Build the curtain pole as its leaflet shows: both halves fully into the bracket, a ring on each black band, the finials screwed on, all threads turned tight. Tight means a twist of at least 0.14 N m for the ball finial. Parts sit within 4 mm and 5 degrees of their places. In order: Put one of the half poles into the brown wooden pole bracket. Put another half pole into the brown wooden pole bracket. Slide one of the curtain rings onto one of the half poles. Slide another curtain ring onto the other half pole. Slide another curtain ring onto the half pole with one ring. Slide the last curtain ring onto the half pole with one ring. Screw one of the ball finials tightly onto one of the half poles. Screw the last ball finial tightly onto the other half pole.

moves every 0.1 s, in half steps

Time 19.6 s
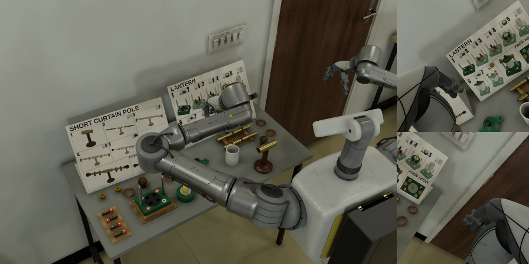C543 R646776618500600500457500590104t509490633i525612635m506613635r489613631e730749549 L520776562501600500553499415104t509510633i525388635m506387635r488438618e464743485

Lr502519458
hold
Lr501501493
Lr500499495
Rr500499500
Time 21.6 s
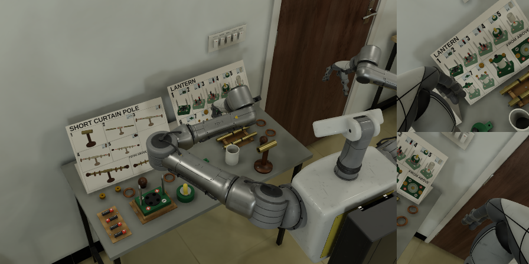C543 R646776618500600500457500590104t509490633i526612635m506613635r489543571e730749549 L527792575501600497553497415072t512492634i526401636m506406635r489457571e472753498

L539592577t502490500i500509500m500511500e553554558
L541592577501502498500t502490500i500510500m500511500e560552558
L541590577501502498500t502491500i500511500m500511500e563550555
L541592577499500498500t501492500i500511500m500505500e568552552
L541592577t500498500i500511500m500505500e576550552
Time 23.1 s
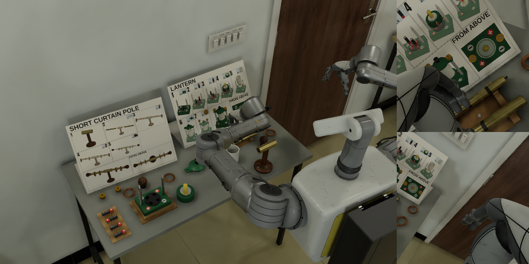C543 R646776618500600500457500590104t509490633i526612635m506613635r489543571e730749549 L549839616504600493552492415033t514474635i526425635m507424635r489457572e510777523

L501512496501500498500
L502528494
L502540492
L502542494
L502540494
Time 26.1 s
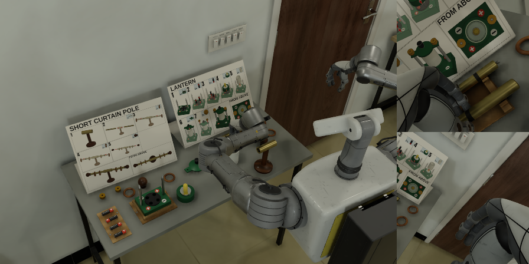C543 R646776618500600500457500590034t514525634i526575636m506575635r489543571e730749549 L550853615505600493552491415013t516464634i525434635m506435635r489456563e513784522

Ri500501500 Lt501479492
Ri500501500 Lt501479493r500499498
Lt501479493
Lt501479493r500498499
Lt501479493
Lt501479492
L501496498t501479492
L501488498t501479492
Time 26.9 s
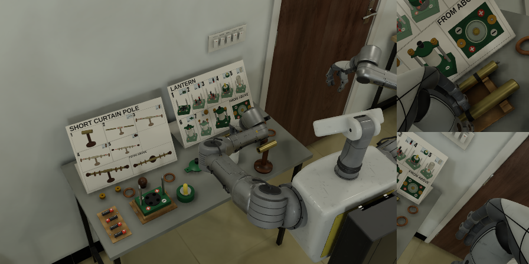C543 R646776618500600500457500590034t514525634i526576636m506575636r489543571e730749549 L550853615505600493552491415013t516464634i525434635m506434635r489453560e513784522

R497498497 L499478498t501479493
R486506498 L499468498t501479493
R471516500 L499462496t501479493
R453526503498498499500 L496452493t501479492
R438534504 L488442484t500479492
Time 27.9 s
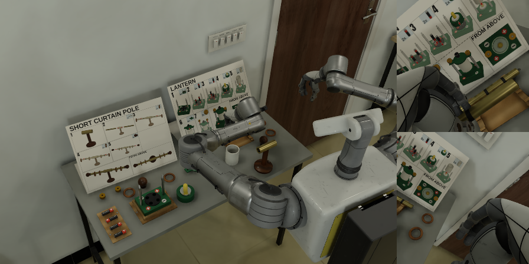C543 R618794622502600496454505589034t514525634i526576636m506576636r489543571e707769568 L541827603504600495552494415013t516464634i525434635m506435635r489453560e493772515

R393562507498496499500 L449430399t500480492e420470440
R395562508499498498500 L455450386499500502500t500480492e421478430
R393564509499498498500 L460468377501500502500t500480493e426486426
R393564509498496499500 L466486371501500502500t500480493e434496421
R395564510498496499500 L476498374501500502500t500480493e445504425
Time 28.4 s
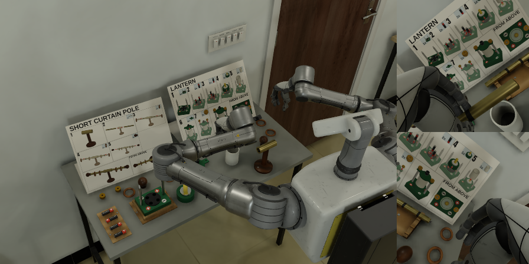C543 R590810625504600493452509587034t514525634i526576636m506576636r489543571e682781578 L530816575502600499552498415013t516464634i525434635m507434635r489453560e473767496

R395564508498498499500 L502518390t500480493e468520446
R395564510498498499500 L529534413499500502500t500479493e494534477
R396564512498496499500 L545540447499500502500t499479493e515538507
R398564511 L550538473499500502500t499479493
R407560510500498500500 L542530494t499480493
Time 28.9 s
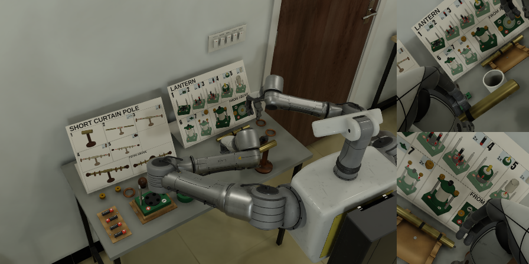C543 R563827628507599489449513585034t514525634i526576636m506576636r489543571e655788579 L535823556500600501552501415013t516464634i525434635m507434635r489453560e471775491

R414554507500498500500 L530520503t499480493
R427542507499498502500 L515508505t499479493
R442536505 L506502500t499479493
R459526504 Lt499479493
R474518503500500500500 Lt499480493
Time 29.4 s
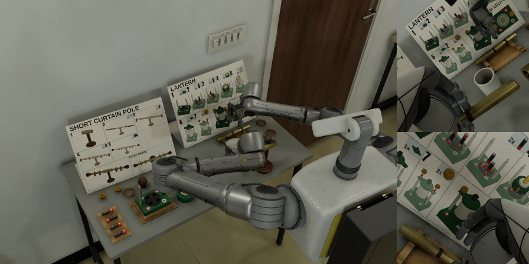C543 R545838630508599488448514584034t514525634i526576636m506576636r489543571e636790577 L539826557500600500552500415013t516464634i525434635m507434635r489453560e474777494

R489508503 Lt499480492
R498502501501500502500 Lt499480492
Lt499480493
Lt499480493
R502498499500500500500 Lt499480493
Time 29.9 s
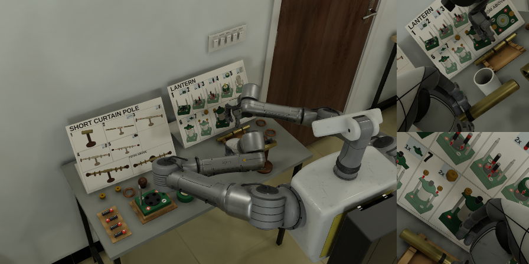C543 R543839630507599488448514584034t514525634i526576636m506576636r489543571e634791576 L540826557500600500552500415013t516464634i525434635m507435635r489453560e474777494

R502498499 Lt499480493
Lt499480493
L502498501t499480493
Lt499480493
Lt499480493
Lt498480493
Lt498480493
L504498499502500501500t498480493
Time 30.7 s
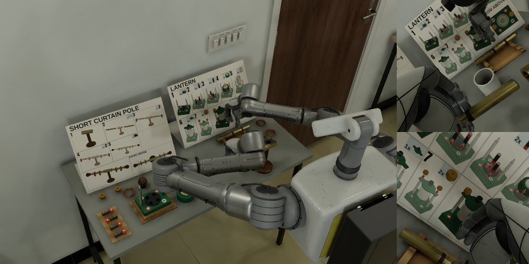C543 R543839630507599488448514584034t514525634i526576636m506576636r489543571e634790576 L540826557500600500552500415013t516464634i525434635m507435635r489453560e474777494

L508496500502502499500t498480493
L510496501t498480493
L512496502501502498500t498480493
L511498503501502498500t498480493
L511498503502502499500t498480493
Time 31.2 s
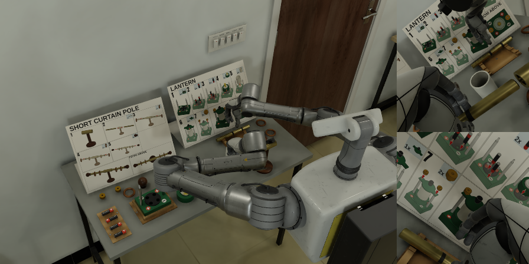C543 R543839630507599488448514584034t514525634i526576636m506576636r489543571e634790576 L542826558501600501551500414013t516464634i525434635m507435635r489453560e475778495

L511498503t498480493
L511498503t498480493
L511498505t498480493
L511498505t498480493
L511498505t498480493
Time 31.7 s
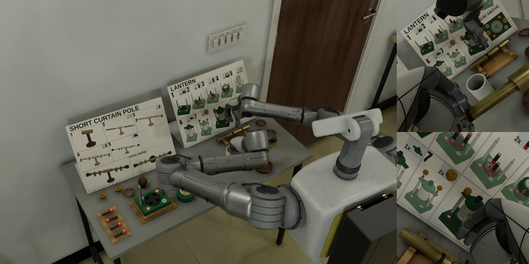C543 R543839630507599488448514584034t514525634i526576636m506576636r489543571e634790576 L545826560501600502551501414013t516464634i525434635m507435635r489453560e477779497

L511498505t498480493
L511498503t498480493
L513498504t498480493m499509497
L513498506t498480493e505496510
L511498505t498480493e507494511
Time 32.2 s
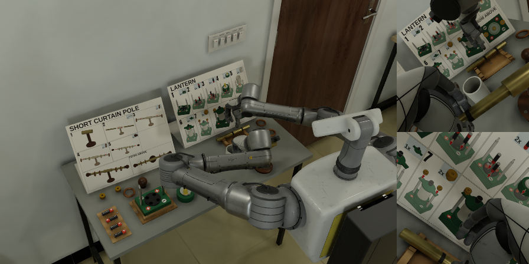C543 R543839630507599488448514584034t514525634i526576636m506576636r489543571e634790576 L548826561502600502551501414013t516464634i525434635m507434636r489453560e479779500

L511498505t497480493
L511498503t497480493m500509496
L511496503t497480493
L511496505t497480493
L511498505t497480493i499510497
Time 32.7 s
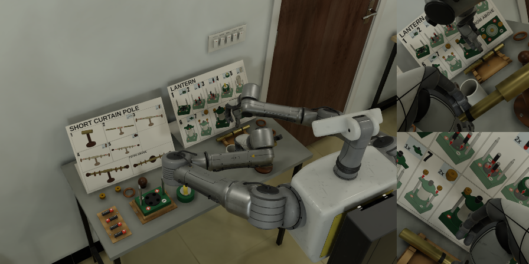C543 R543839630507599488448514584034t514525634i526576636m506576636r489543571e634790576 L550826563501600502551501414013t516464634i525434635m507435635r489453560e482779502

L511498505t497480493
L511498505t497480493
L511498503t497480493
L511498503t497480493
L510498503t497480493
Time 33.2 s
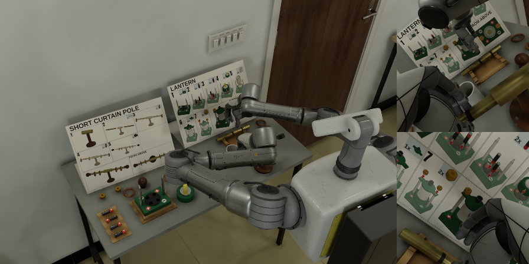C543 R543839630507599488448514584034t514525634i526576636m506576636r489543571e634790576 L553826565501600502551501414013t516464634i526434635m507435635r489453560e484779504

L506498502t497480493
Lt497480493
Lt497480493
Lt497480493
L502498499t497480493
Lt497480493
Lt497480493
L502498499t497480493
Lt497484495i499508498m499507497
R505510497 Lt499494498i500503499m500503499
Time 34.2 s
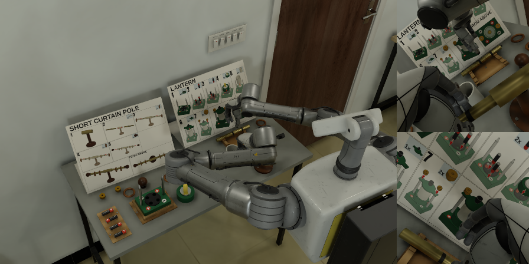C543 R543839630507599488448514584034t514525634i526576636m506576636r489543571e634790576 L553826565501600502551501414014t516465634i526435636m507435635r489453560e484780505

R508526494 Lt500501500i500499500m500499500
R509540492
R507544492 Li500499500m500499500
R504540493 L502490499t500500499i500499500m500499500
R502532492 L504480499t500502500i500497500m500497500
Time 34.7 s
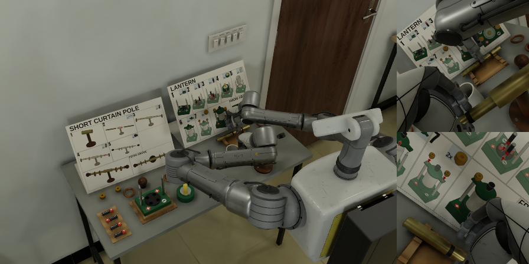C543 R544849629507599488448514584034t514525634i526576636m506576636r489543571e634795574 L553825565501600502551501414018t516466634i526433636m507433636r489453560e484779505

R502524494 L505472497t499506500i500494500m500493500r500501503
R503516497 L503466497t499508501i500492500m500492500r500502506
R501508496 L501460498t499506500r500503507
L501458498r500502507
L501462498r500501505e494468506
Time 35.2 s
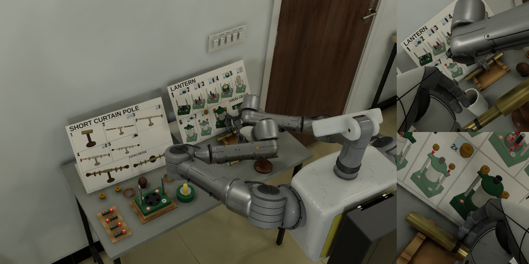C543 R544853628507599488448514584034t514525634i526576636m506576636r489543571e634797573 L554816565502600502551501414033t515474634i526424636m507424636r489456569e484775507

L501470498e492462506
L501480498e494472505
Lr500500501
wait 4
Lt500501500i500499500m500500499
Lt498508502i498491502m499507496
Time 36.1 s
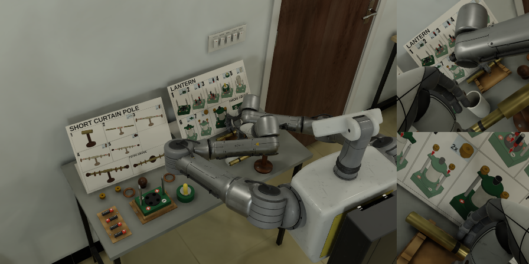C543 R544853628507599488448514584034t514525634i526576636m506576636r489543571e634797573 L553813565501600502551501414034t515474634i526424636m507424636r489456571e484770508

Lt496520502i496479502m498521478
Lt496528501i495470500m499528459
Lt496528497i495473497m501519457
Li494484497m501508471
Lm501500485
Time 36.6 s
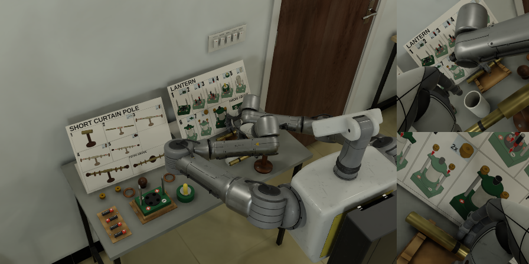C543 R544853628507599488448514584034t514525634i526576636m506576636r489543571e634797573 L553813565501600502551501414070t509507634i519389635m506453588r489456571e484770508

Lm500500493
Lm500500496
hold
hold
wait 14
Rt500503500i500498500m500497500 L484498497t501495501i500507502
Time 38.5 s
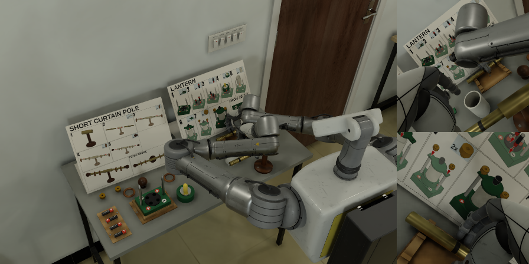C543 R544853628507599488448514584034t514525634i526576636m506576636r489543571e634797573 L553813565501600502551501414073t509510633i517388634m507453580r489456571e484770508

Rt501506500i500495500m500494500 L461498497t501492501i499511502
Rt501506500i500495500 L437498495t502489501i500513501
Rt501505500i500494500m500494500 L420498495t502489500i500512500
Rt501505500i500494500m500494500 L399498495t502489499i500510497e439480427
Rt501505500i500494500m501494500 L383502494499498502500t502490495i500508495e436478416
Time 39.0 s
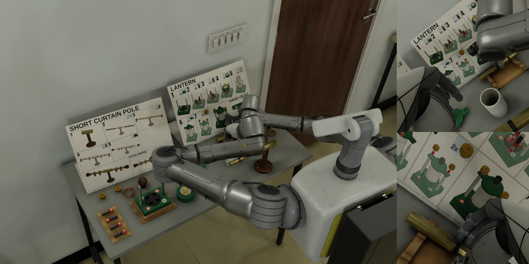C543 R544853628507599488448514584019t516533634i526569636m506567636r489543571e634797573 L536813565501600502551501414049t511495634i516406635m507453580r489456571e472768495

Rt501505500i500494500m501494500 L375510493t501495497e440484409
R502498499t500500499i500494500m500499499 L373522493t501496495i500502496e445490404
Rt501506498i499497499m499496498 L373534493t500495500i500505500m500500499r500500499
R502496499t502515495i499494497m499493496r500500497 L377546492500498500500t501499499i500501499m500500499r500501500
R502488499t503523493i498491496m499489495 L385560494t500500499m501500500r500500501
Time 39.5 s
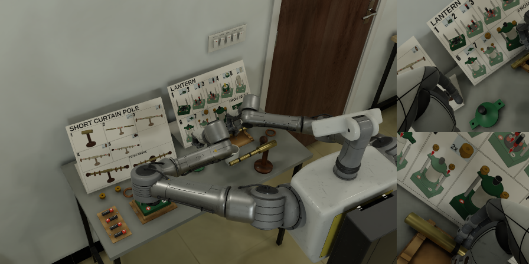C543 R544853628507599488448514584015t516534634i526565636m507565636r489543571e634797573 L504820563501600501551500414037t513486630i516413630m507453580r489457571e459765472

R502478499t502523492i498490496r500500497 L390568496499498502500t500501498i500498499m500500501r500500501
R502470499t502522492r500500497 L397572494e489518453
R504466499t502521492r500500497 L407568495e493514462
R511458497t502521493m500489495r500500497 L422558495
R524454497t502521493r500500497 L439548496
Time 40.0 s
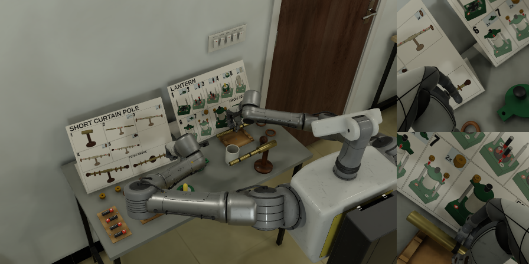C543 R545846628507599488448514584013t516535634i525565635m506565635r489543566e636795574 L478837563500600500552499415038t513487628i516412629m507453581r489457572e456769460

R548462494502500501500t502521493r500501497 L457534497
R574472491501500502500t502521493r500501497e574502510 L471520500
R596478487503500503500t502521493e598504507 L488510498
R612476488t502521493r500501498
R621476487502500501500t501521493 L502498499
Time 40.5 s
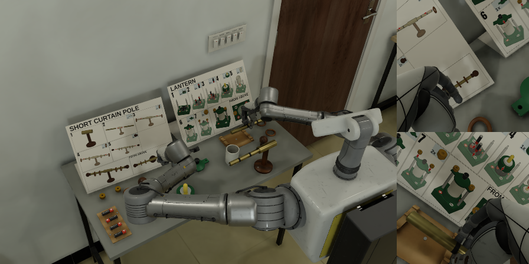C543 R561839626506599491448510585013t516535634i525565635m507565635r489545562e658795576 L470843563500600500552500415038t513487628i516412629m507453581r489457572e456771457

R624474483503500503500t501521493r500501499
R621472474503500503500t501521493r499502499
R618470463503500503500t501521493
R610468446504500501500t501521493e618478469
R603466435504500501500t501521493
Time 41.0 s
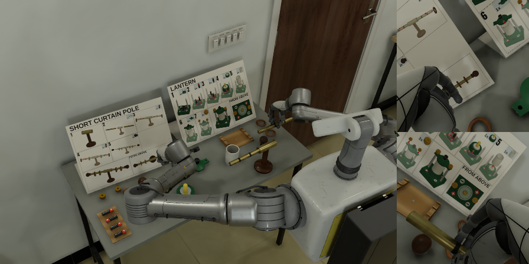C543 R593831618502600496448504585013t516535634i525565635m507565635r488547560e690793569 L470843563500600500552500415038t513487628i516412629m507453581r489457572e456771457

R588466431503500503500t501521493
R573470432503500503500t501521493
R554478439t501521493
R537486448500500500500t501521493
R511500464500498500500t501521493
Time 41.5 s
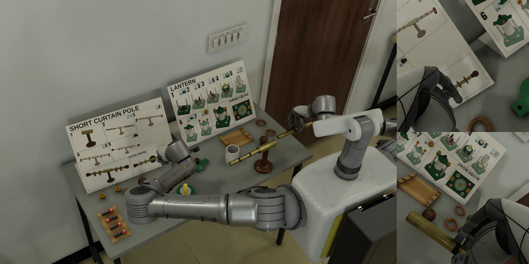C543 R610824602500600500448500585013t516535634i525565635m507564635r488547560e710788560 L471843563500600500552500415038t513487628i516412629m507453581r489457572e456771458

R493508475t501521493
Rt501521493m499490496
R495502494t501521493
Rt501521493
Rt501521493
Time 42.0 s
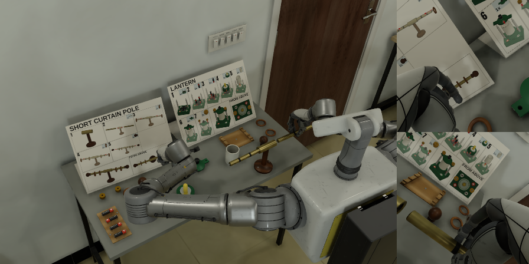C543 R609826599500600500447500585013t516535634i525565635m506564635r488547560e709790559 L471843563500600500552500415038t513487628i516412629m507453581r489457572e456771458

Rt500521493
Rt500521493
Rt500521493
Rt500521493 L499498498
Rt500521493
Rt500521493
Rt500521493
Rt500521493
R499498498t500521493
R495498496500498500500t500521493m500490496
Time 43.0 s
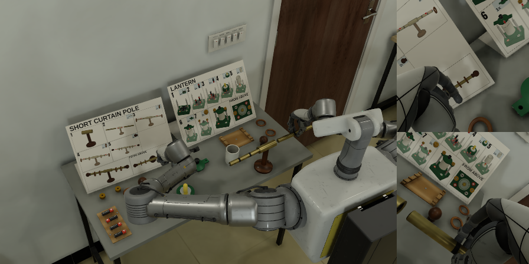C543 R609826599500600500447500585013t516535634i525565635m506564635r488547560e709790560 L470843563500600500552500415038t513487628i516412629m507453581r489457572e456771457

R492498493t500521493
R490498493500496500500t499521493
R490498493t499521493
R490498493t499521493
R490498491t499521493
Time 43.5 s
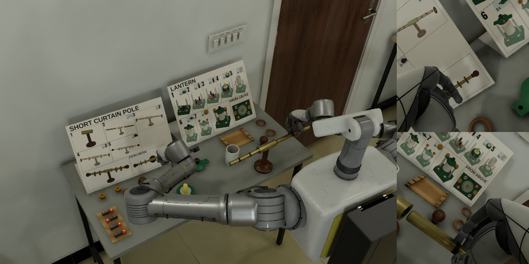C543 R606826598500600500445500584013t516535634i525565635m506564636r488547560e707791561 L470843563500600500552500415038t513487628i516412629m507453581r489457572e456771457

R490496491t499521493
R490496491t499521493
R492498493t499521493
R492498493t499521493
R492498493t499521493
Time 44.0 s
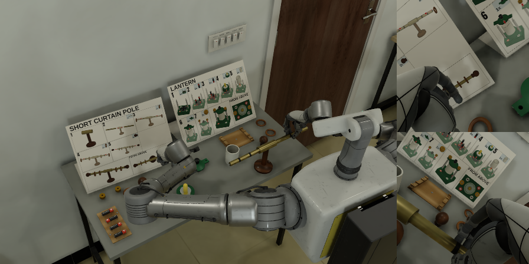C543 R603826596500600500445500584013t516535634i525565635m506564636r488547560e704793561 L470843563500600500552500415038t513487628i516412629m507453581r489457572e456771457

R490498491t499521493
R490498491t499521493
R490498491t499521493
R490498491t499521493
R492498491t499521493
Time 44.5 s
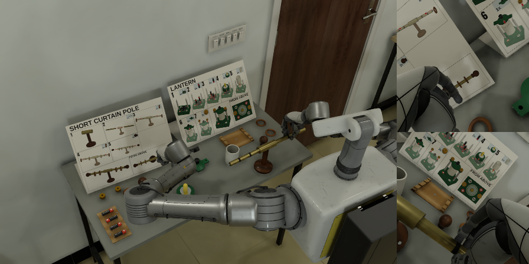C543 R601826594500600500445500584013t516535634i525565635m506564636r488547560e702794562 L470843563500600500552500415038t513487628i516412629m507453581r489457572e456771457

R492498493t498521493
R490498493t498521493
R490498493t498521493
R490498491t498521493
R492498491t498521493
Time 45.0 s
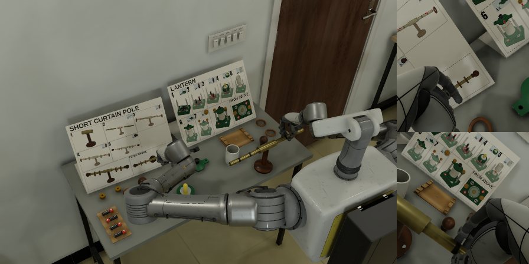C543 R598826593500600500445500584013t516535634i525565635m507564636r488547560e699796563 L470843563500600500552500415038t513487628i516412629m507453581r489457572e456771457

R492498491t498521493
R490498491t498521493
R490498491t498521493
R492498493t498521493
Rt498521493
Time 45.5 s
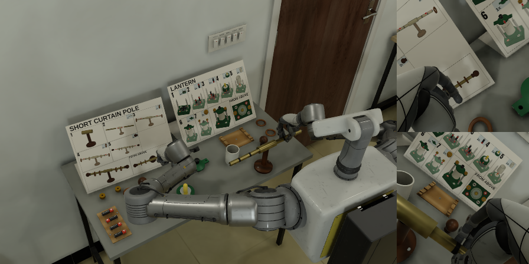C543 R596826591500600500445500584013t516535634i525565635m506564636r488547560e696797564 L470843563500600500552500415038t513487628i516412629m507453581r489457572e456771457

Rt498521493i499490497
Rt498521493
Rt498521493
R501498498t498521493
Rt498521493
Rt497521493
Rt497521493
Rt498516495i499493498m500493497 L501500498
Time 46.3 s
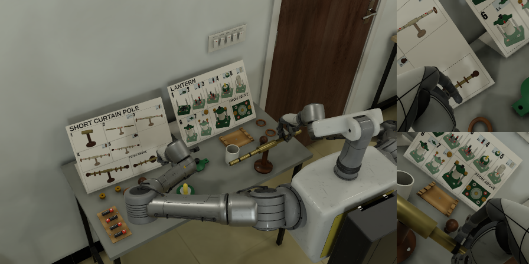C543 R596826592500600500445500584013t516535634i526565635m507564636r488547560e696797564 L470843563500600500552500415038t513487628i516412629m507453581r489457572e456771457

Rt499506498i500497499m500497499 L501514496
Rt500499500i500501500m500501500 L502528494499498502500
L502540494
R499496498i500501500m500501500 L501544496
R499488496t500499500i500501500m500501500 L501540498
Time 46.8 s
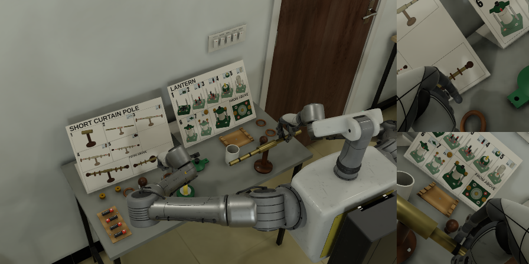C543 R595826591500600500445500584017t516533634i526567636m507566636r488547560e696797564 L470852562499600500553500415039t513487628i516412629m507453581r489457572e457776458

R499478496t500498500i500503500m500503500 L502532499
R499470498t499493499i500507499m500507499r500498503 L502524499
R501466498t499492500i500509500m500509500r500499505 L502516499
R502462499t499495500i500506500m500507500r500499506 L501508498
R502458499r501499506
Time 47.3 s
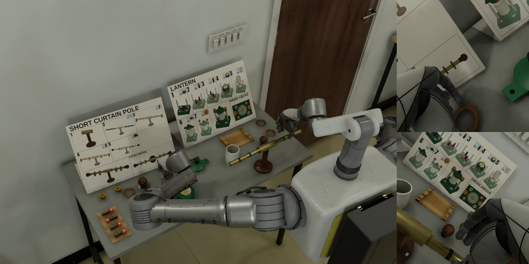C543 R595818591500600500445500584034t514525634i526575635m507576636r488546565e695794567 L470857562499600500553500415039t513487628i516412629m507453581r489457572e458780458

R501462498r501499505 L501498498
R501470498r501498504
R501484498r500499503
hold
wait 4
L502498501
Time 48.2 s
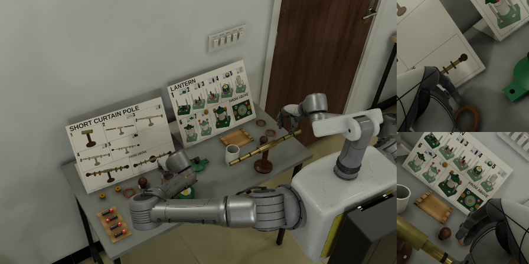C543 R595813591500600500445500584034t514526634i526575635m507576636r489544571e694791569 L470857562499600500553500415039t513487628i516412629m507453581r489457572e458780458

hold
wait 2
Rt500499500i500502500m500499499
Rt498492501i498511502m499490494
Rt496479502i496522502m499476476
Rt496472500i495530500m499475460
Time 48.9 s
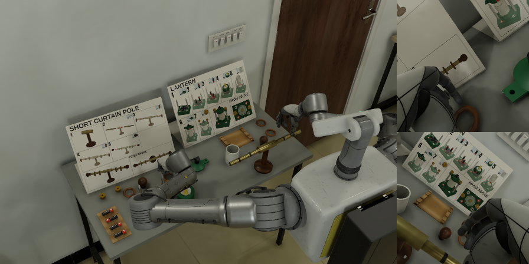C543 R595813591500600500445500584047t512512636i523592638m507558620r489544571e694791569 L470857562499600500553500415039t513487628i516412629m507453581r489457572e459780458

Rt496473497i494525497m499483455
Ri495516497
Ri496506498m501498490
Ri497503499m501500495
hold
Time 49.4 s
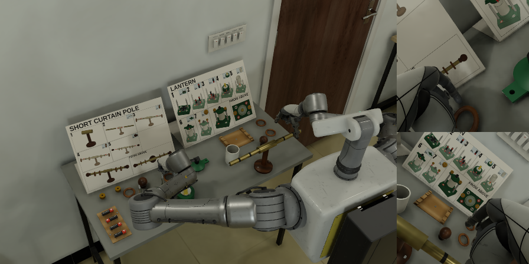C543 R595813591500600500445500584073t509490633i517613634m506547582r489544571e694791569 L470857562499600500553500415039t513487628i516412629m507453581r489457572e459780458

Rt500499500
R500498506501498498500t501507501i500497501 Lt501496497i500503497
R497498522501494498500t502510501i500494501 L503502497t501495495i500505495
R494500542500490500500t502513501i500491501 L503506497i500505495
R491504558499486502500t502511500i500490500 L503508497t501498497i500504497
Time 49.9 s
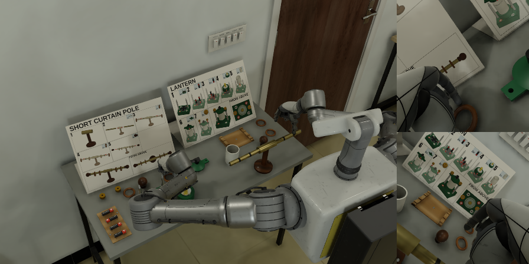C543 R594813597501600500441501581057t511502634i516603636m507547580r489544571e694789569 L471858562499600500553500415031t514482623i517417624m507453581r489457572e459781458

R491514572500484500500t502511497i500490500 Lt500498499i500504499
R489528584502482501500t502509496i500490497 L502500499i500504499
R487546590501480502500t501505495i500490494 Lt500498500i500505500
R487566590501480502500t500503498i500498500 Lt499500502i500502499
R489578578501482502500t501508498i501496502m500500498r500500498 Lt500496502i501505499m500500498r500500498
